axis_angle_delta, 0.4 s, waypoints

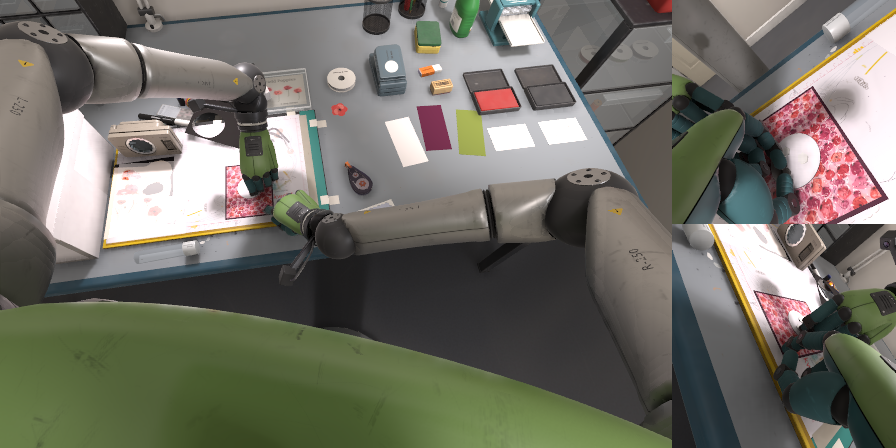R 370 176 0, 17 10 -98, 46 87 17, 0, tips 32 78 94, 28 110 122, 6 40 64, -10 38 59, -22 37 55. L 452 285 -2, -5 4 -100, 93 36 -3, 0, tips 17 -36 106, 19 -57 107, 6 -44 71, -10 -40 64, -21 -39 57. Camera 107 14 681, 39 9 -92, 23 -97 0

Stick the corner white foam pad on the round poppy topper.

right position: 0.0 0.0 -0.1; rotation: -0.97 0.22 -0.06 0.3; thumb: 0.0 0.0 0.0; index: 0.0 -0.2 0.1; middle: 0.0 0.0 0.0; ring: 0.0 0.0 0.0; little: 0.1 0.0 0.1
left position: 0.0 0.0 0.0; thumb: 0.0 -0.1 0.0; index: 0.0 0.1 0.0; middle: 0.0 0.0 0.0; ring: 0.0 0.0 0.0; little: 0.1 0.0 0.0
